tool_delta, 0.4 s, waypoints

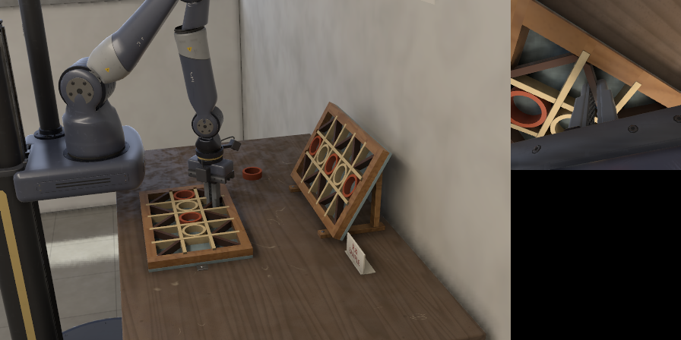R -126 730 1444, 1 100 0, 87 -1 -49, 7. Base. Camera 755, -1 41 91, 100 2 0

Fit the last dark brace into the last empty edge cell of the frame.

R500499512501500501493 B500500500
